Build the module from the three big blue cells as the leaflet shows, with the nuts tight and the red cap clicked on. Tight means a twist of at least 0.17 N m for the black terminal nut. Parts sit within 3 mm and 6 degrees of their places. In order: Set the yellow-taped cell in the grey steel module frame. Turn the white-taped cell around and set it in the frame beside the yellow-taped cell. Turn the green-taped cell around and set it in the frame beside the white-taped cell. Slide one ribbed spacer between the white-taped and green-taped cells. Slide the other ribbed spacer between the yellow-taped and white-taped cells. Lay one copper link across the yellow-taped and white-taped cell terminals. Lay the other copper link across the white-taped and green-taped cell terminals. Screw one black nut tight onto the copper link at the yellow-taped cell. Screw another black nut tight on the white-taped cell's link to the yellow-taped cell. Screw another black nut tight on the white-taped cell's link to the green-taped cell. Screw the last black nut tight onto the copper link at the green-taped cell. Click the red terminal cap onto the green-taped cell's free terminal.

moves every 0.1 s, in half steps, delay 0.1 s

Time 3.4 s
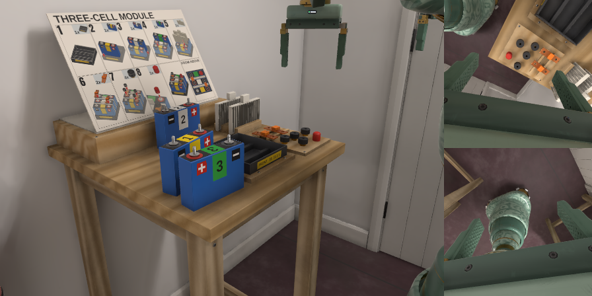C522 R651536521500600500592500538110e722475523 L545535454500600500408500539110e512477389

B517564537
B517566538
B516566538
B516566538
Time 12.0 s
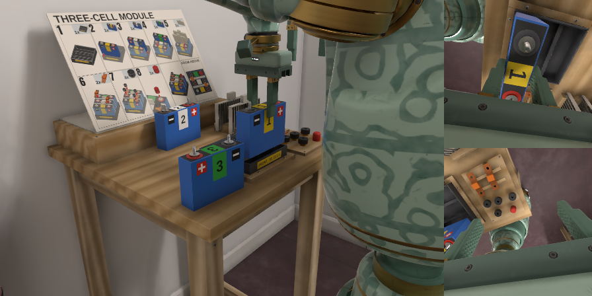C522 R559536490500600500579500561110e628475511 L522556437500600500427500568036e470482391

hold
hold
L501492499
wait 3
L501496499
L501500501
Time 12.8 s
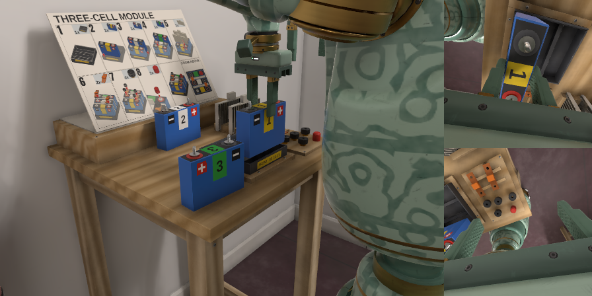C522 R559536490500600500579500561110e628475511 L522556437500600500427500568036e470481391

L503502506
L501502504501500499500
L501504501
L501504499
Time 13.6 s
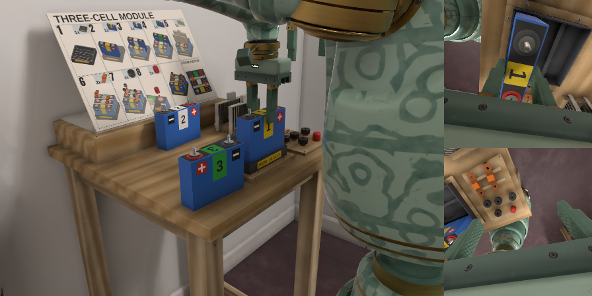C522 R559536490500600500579500561110e628475511 L522560438500600500427500568036e470485392

L503504500
L503504500
L501504499
L501504499
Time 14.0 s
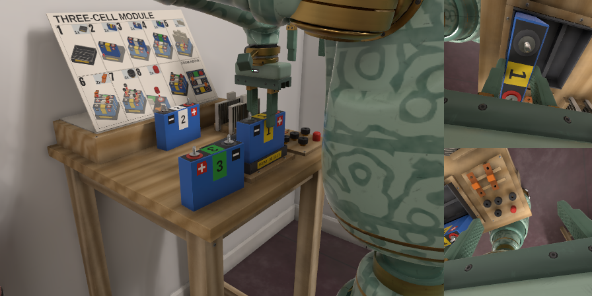C522 R559536490500600500579500561110e628475511 L523562438500600500427500568036e470486393

L501504499
L503502500
L503502500
L503504500
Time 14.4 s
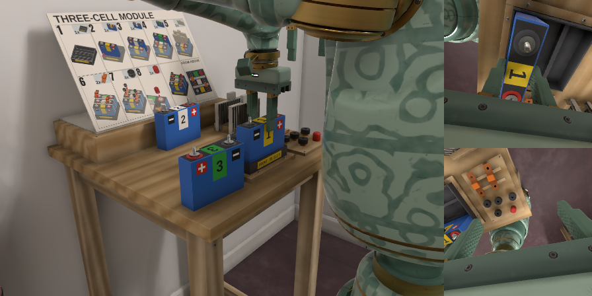C522 R559536490500600500579500561110e628475511 L523565438500600500427500568036e470488393

L501504499
L500500500
hold
L503496500
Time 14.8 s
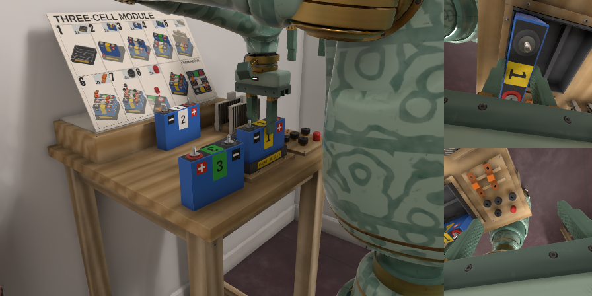C522 R559536490500600500579500561110e628475511 L522566438500600500427500568036e470489393

hold
L501494499
hold
hold
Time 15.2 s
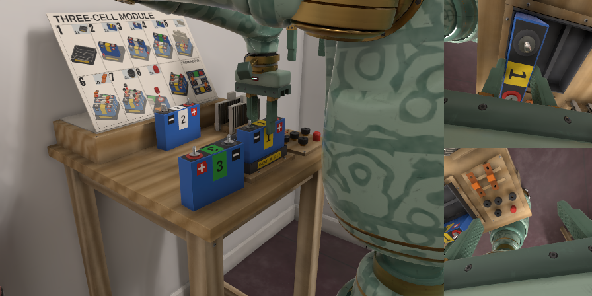C522 R559536490500600500579500561110e628475511 L522566438500600500427500568036e470489393

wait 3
L503498500500500500510
L503498500500500500504
hold
hold
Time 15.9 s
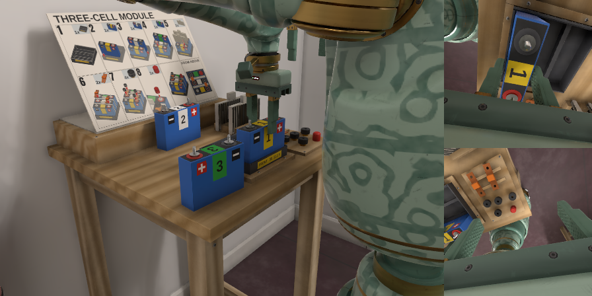C522 R559536490500600500579500561110e628475511 L523566438500600500427500568040e470489393

L499498499
L499482499
L497462500
L488444511
L472436523
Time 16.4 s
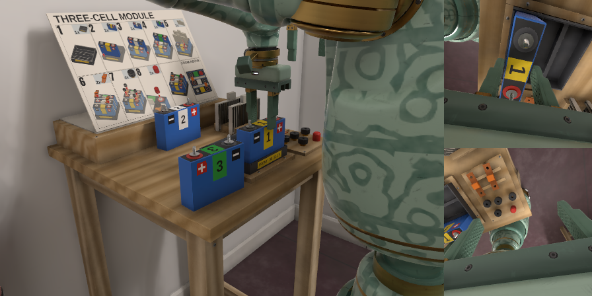C522 R559536490500600500579500561110e628475511 L522560438500600501427500568040e470484392

L449452544500498500500
L425476563500498500514
L418492570500496500500
L415496573
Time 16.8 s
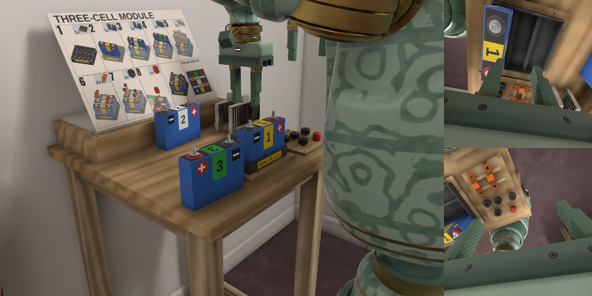C522 R559536490500600500579500561110e628475511 L510552448501600500426501567052e469482391

L415496573501496501500
L415496573
L413496574500496503500
L415496573
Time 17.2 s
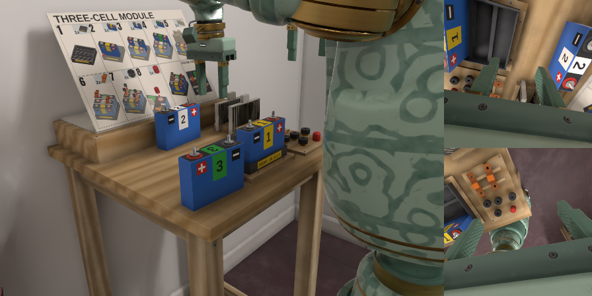C522 R559536490500600500579500561110e628475511 L491551464501600500424501565054e472487396

L416498571503498503500
L422506566503498503500
L449520544
L478534520
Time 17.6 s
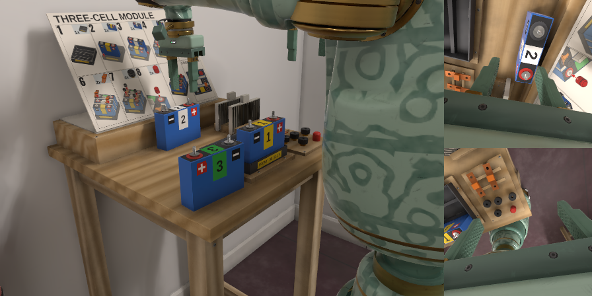C522 R559536490500600500579500561110e627475511 L474551477501600500423501564054e481493406

L494526505501498501500
L499510499501498501500
hold
L500500500
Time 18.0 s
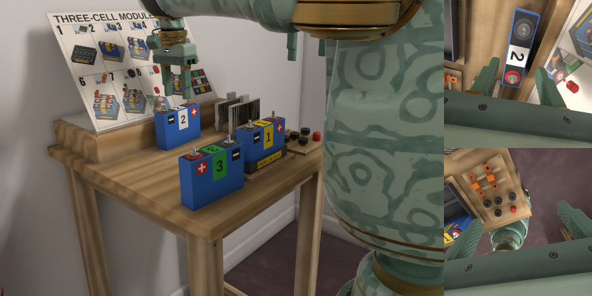C522 R559536490500600500579500561110e628475511 L473556479500600500423500563054e481495407

hold
hold
L500512497
L499526493
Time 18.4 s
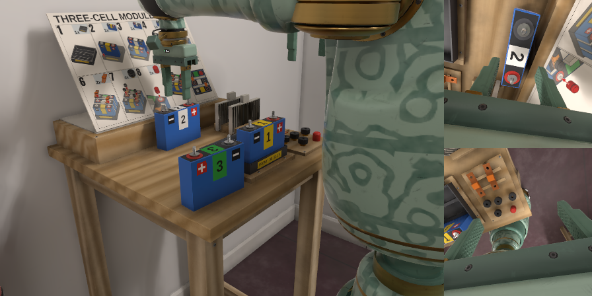C522 R559536490500600500579500561110e628475511 L473557479500600500423500563054e481496407

L498536491500498500500
L499538493
L500534497
L501530499
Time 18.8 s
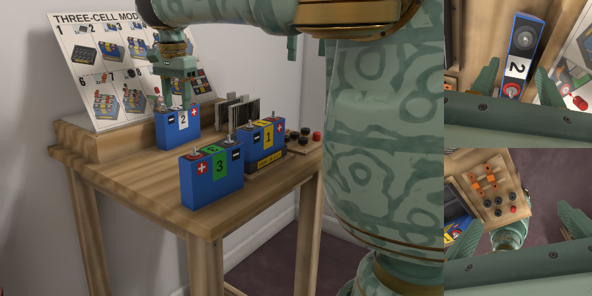C522 R559536490500600500579500561110e628475511 L473565477500600500422500563054e481500406

L500518500
L500506500500500500460
L501500499500500500460
L501498499500500500460
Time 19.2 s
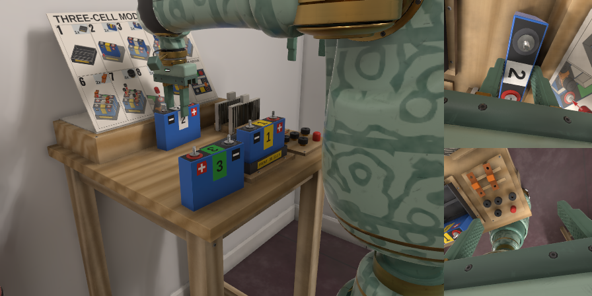C522 R559536490500600500579500561110e628475511 L473567478500600500422500563036e481502406

hold
hold
L500482497
L500460497500502500500
L504428496501510501500e489454491
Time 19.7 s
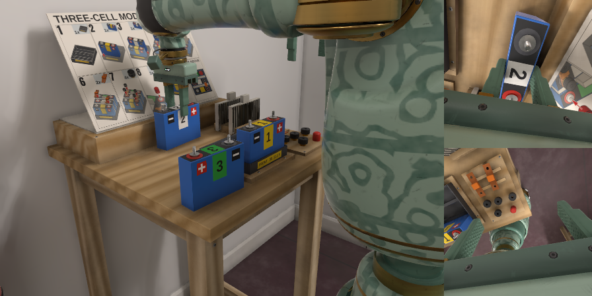C522 R559536490500600500579500561110e628475511 L472564477500600500422500563036e480500406

L512404492501522501500e488444490
L525408483500548500500e482452481
L534430475500574500500e477468475
L538456471500586500500e476484471
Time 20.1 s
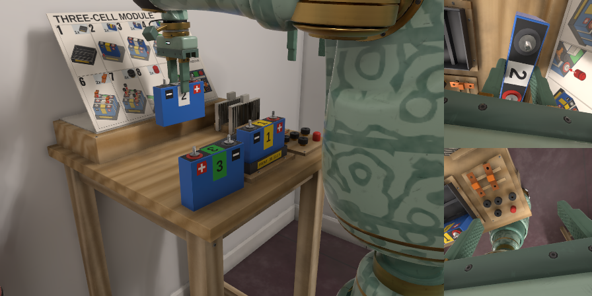C522 R559536490500600500579500561110e628475511 L477548474500600500447500585036e477491402

L538470471501588499500e477496472
L540482469501588499500e480506478
L540488469501588501500e482512481
L540492469500588500500e484514479
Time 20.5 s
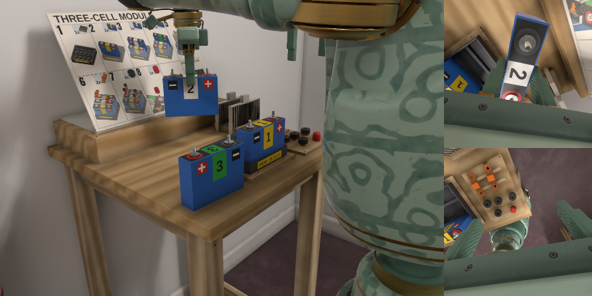C522 R559536490500600500579500561110e628475511 L485545468500600500510500600036e472492397

L540492469500588500500e488516487
L540492469500588500500e488518484
L540492469500586500500e491518487
L540494469500586500500e492520488
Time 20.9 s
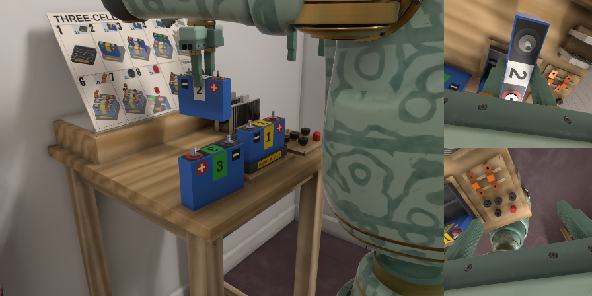C522 R559536490500600500579500561110e628475511 L493545462500600500568501574036e470497394

L540494469501588499500e493522490
L538492471501588499500e496522493
L538492471500586500500e499522496
L540494469500586500500e500522497
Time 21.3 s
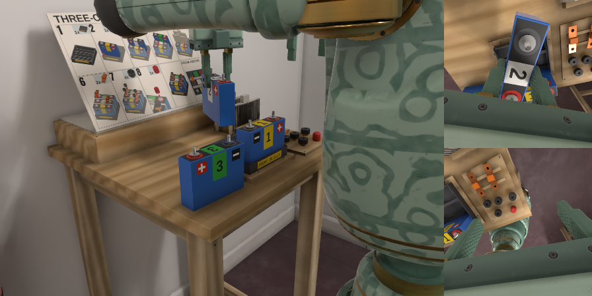C522 R559536490500600500579500561110e628475511 L501545456500600500598500518036e469502392

L541494471500586500500e501524499
L541496471500586500500e503526500
L540504469500584500500e503530500
L534522475500574500500e506542497
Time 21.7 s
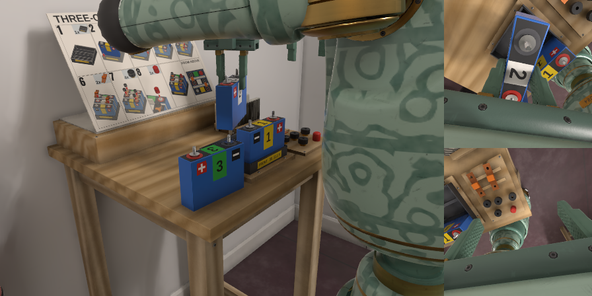C522 R559536490500600500579500561110e628475511 L509546450499600500589501455036e469508392

L526538481500558500500e509554495
L516542488499534499500e510550493
L507536493e507538493
L501518499e503518494
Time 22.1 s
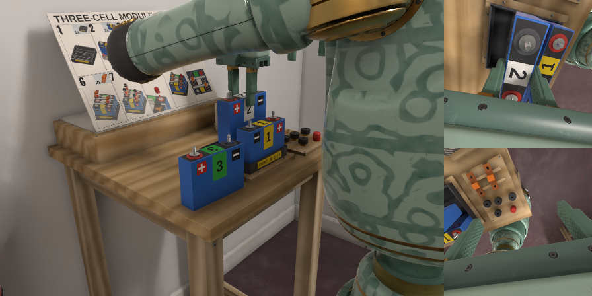C522 R559536490500600500579500561110e628475511 L513555447500600500573500432036e471519391

Le499504499
hold
hold
hold
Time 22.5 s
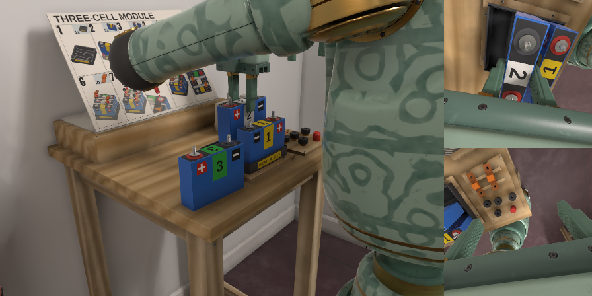C522 R559536490500600500579500561110e628475511 L513556447500600500573500432036e472520391

L502496496501500501500
L502496493503500503500
L503498492
L505498490501500501500
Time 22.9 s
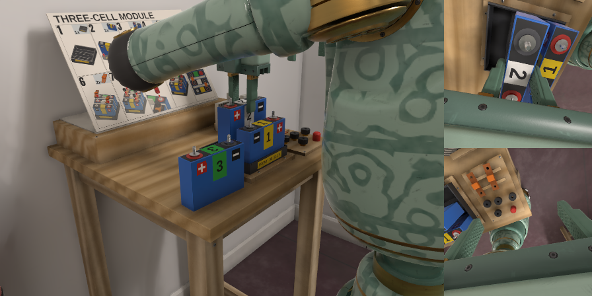C522 R559536490500600500579500561110e628475511 L513557446499600501573502432036e471521390

L502502493500500503500
L500502497
L501504499
L501504499
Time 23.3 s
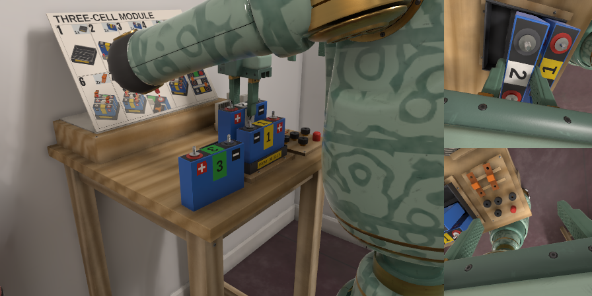C522 R559536490500600500579500561110e628475511 L513559445497600501573502432036e471522390

L501504499
L500502500
L501502499
L501504499
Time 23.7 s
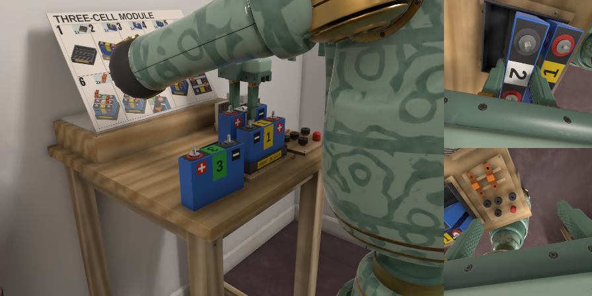C522 R559536490500600500579500561110e628475511 L513561445497600501573502432036e472523389

L501504499
L500504500
L500502500
L501504499
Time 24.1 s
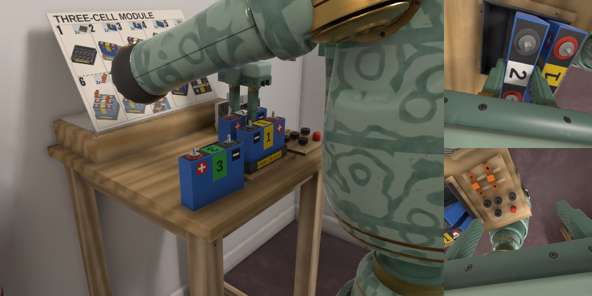C522 R559536490500600500579500561110e628475511 L513563445497600501573502432036e473525389

L501504499
L501504499
L500502500
L499504501503500500500
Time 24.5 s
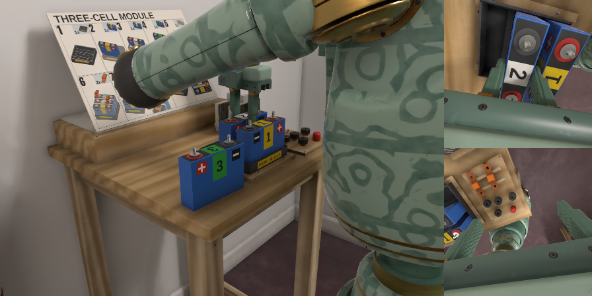C522 R559536490500600500579500561110e628475511 L513565445498600500573502432036e473527388

hold
hold
L500494500
hold
L500500500501500501510
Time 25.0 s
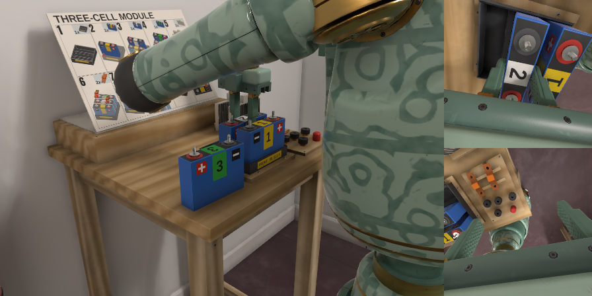C522 R559536490500600500579500561110e628475511 L513566445498600501574502432036e473528388

L500498500501500501504
hold
L500484497
L500464497
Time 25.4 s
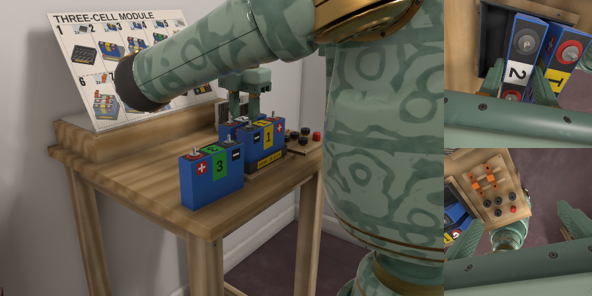C522 R559536490500600500579500561110e628475511 L513565445498600501574503432040e473527388

L498442491
L494430478500502500500
L482440451500504500500
L471460424499504499514
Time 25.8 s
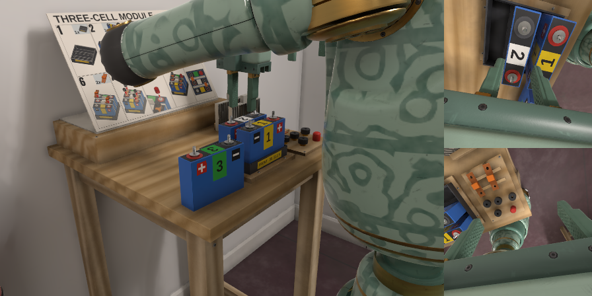C522 R559536490500600500579500561110e628475511 L511552441498600502573503431040e467515386

L463480409499504499500
L460494403497506500500
L460502401497506500500e470508400
L462504399499506499500
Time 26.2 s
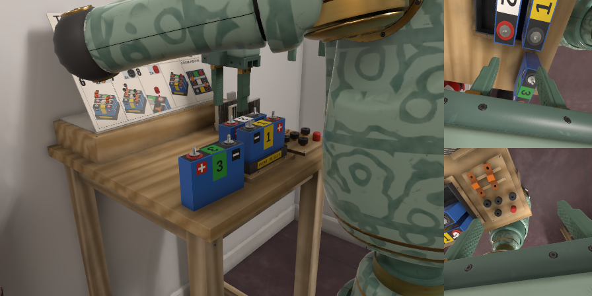C522 R559536490500600500579500561110e628475511 L503549421498600502570503429054e459514367

L463510404499506499500
L467516414497506500500
L478526444
L490534474
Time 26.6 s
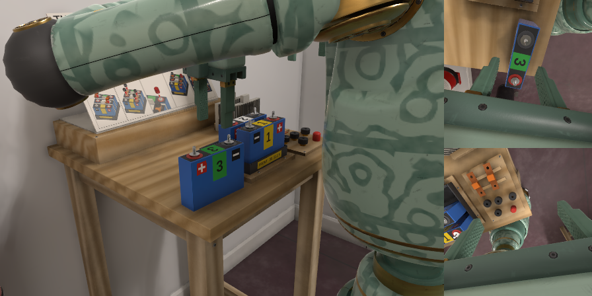C522 R559536490500600500579500561110e628475511 L497553404499600502567502426054e457517346

L497524494
L500510500
hold
hold
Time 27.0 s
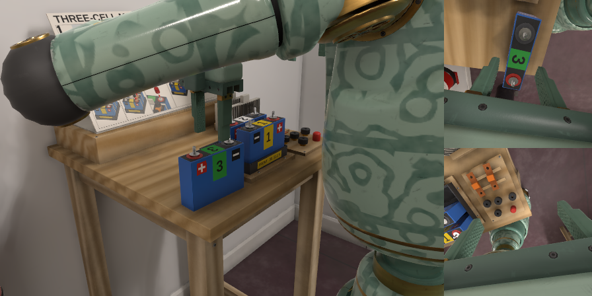C522 R559536490500600500579500561110e628475511 L496556403499600501567502426054e458519345

L501512499499500499500
L501528501
L501536501500498497500
L501536499500498497500
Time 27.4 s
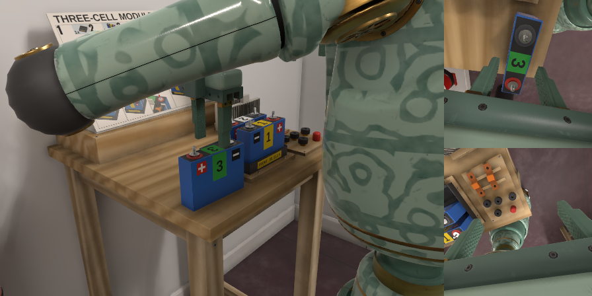C522 R559536490500600500579500561110e628475511 L496561404500600500568500426054e460524344

L501534499
L501528499
L500516500
L500506500500500500460
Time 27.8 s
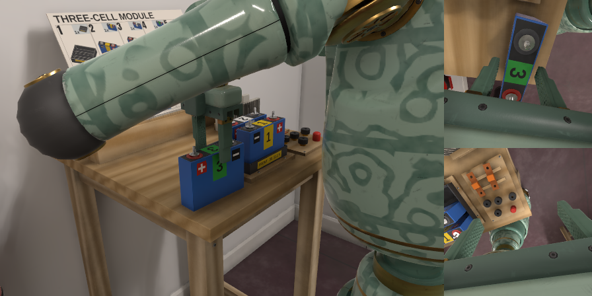C522 R559536490500600500579500561110e628475511 L496567403501600500568500427054e462528342

L500500500500500500460
L501498499500500500460
L500498500500500500490
L500494500500500500490
L500478500500500500490
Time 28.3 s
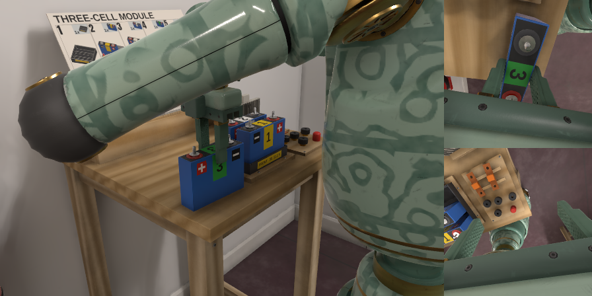C522 R559536490500600500579500561110e628475511 L496567403501600500568499427036e462529342

L501454499
L501424499
L500396500
L500384500
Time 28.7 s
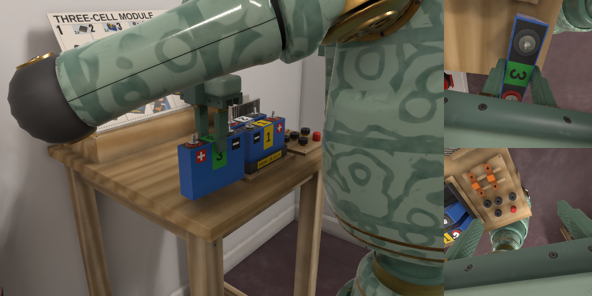C522 R559536490500600500579500561110e628475511 L496557403501600499568499427036e457517345

L500388503500494503500e483412526
L502398514500470503500e490414531
L504408531501446501500e494406532
L507434543500426500500
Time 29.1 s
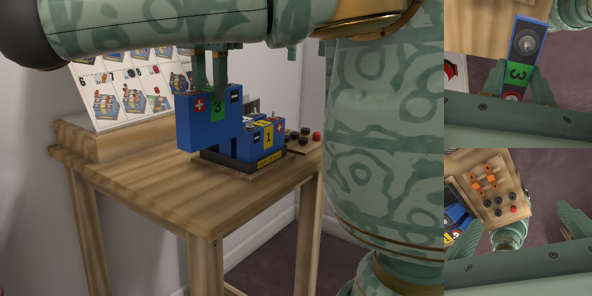C522 R559536490500600500579500561110e627475511 L497535405500600499578499437036e455498351

L509458549500414500500
L508476550501410501500
L508486550501410501500
L508492550500410500500
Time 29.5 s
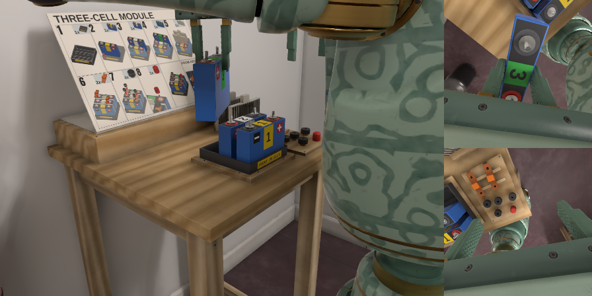C522 R559536490500600500579500561110e627475511 L498528416500600500600500496036e456486360

L508496550500410500500
L508496550499410501500
L509496549499408501500
L508496550501408501500
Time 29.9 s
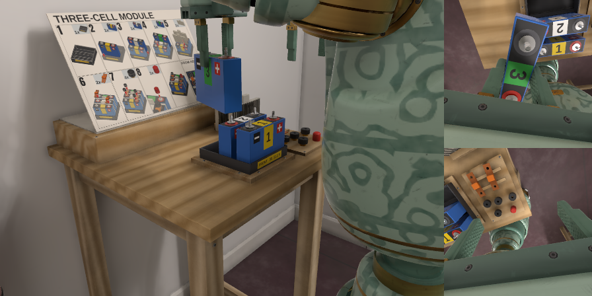C522 R559536490500600500579500561110e627475511 L499528427501600499581500559036e460478368

L508496550501410501500
L506496548500410500500
L509496549500410500500
L509498549499410501500
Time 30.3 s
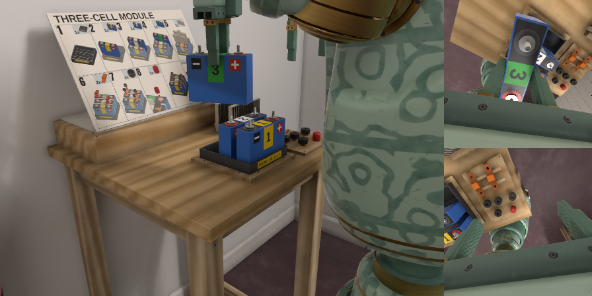C522 R559536490500600500579500561110e627475511 L501529437501600500526500597036e465471376

L509500549499410501500
L508508547500410500500
L508520547500412500500
L508546544500418500500
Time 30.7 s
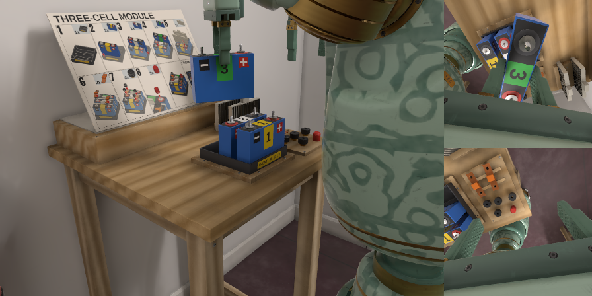C522 R559536490500600500579500561110e627475511 L502531448501600500460500592036e471466385

L507568537499430501500
L505582520500458500500
L503580506500486500500
L503562497500498500500
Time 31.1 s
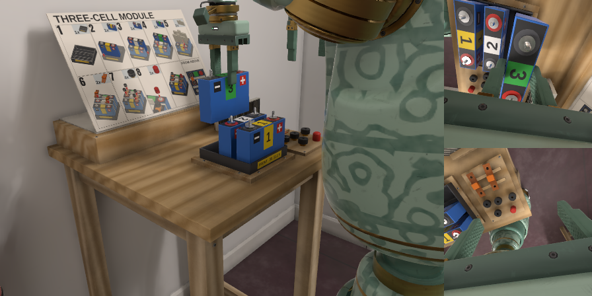C522 R559536490500600500579500561110e628475511 L503547455500600500426500568036e473473392

L504542496
L503518497
hold
L501494499
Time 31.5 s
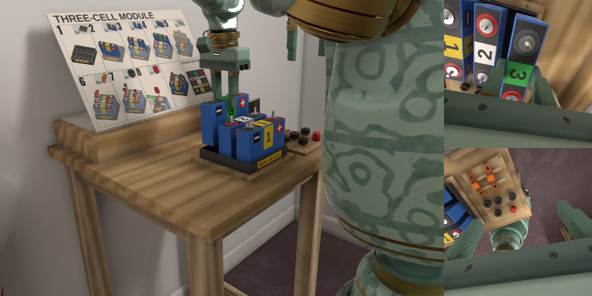C522 R559536490500600500579500561110e628475511 L503556455500600500426500567036e473477394

hold
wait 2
L503494497
L504498496
L504502496499502501500
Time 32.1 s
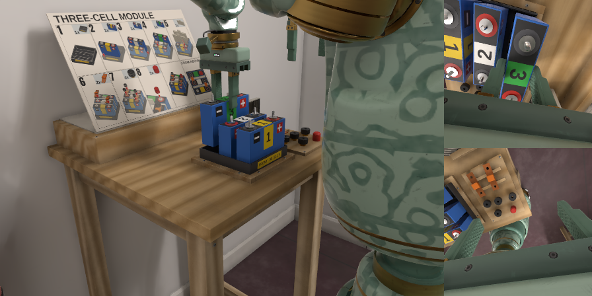C522 R559536490500600500579500561110e628475511 L503556455500600500426500568036e473477394

L504504496
L503504497
L501504499
L501504499
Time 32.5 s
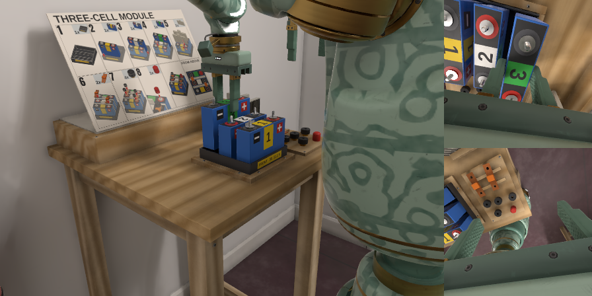C522 R559536490500600500579500561110e628475511 L504558454500600499427500568036e473478395

L501504499
L501502499
L501504499
L501504499
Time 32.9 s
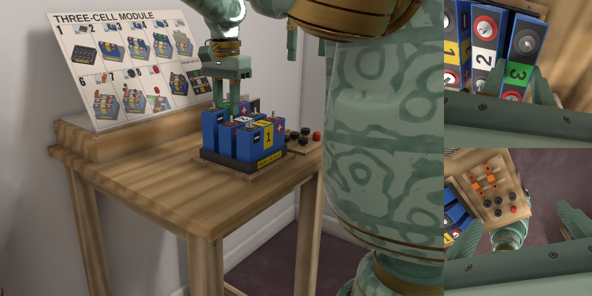C522 R559536490500600500579500561110e628475511 L504560454499600499427500568036e473479395

L501504499
L501502499
L501502499
L501502499
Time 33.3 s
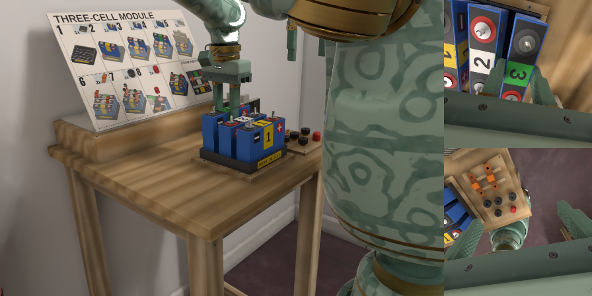C522 R559536490500600500579500561110e628475511 L504563454500600499427500568036e473481395

L501504499
L501504499
L503504497
L501504499
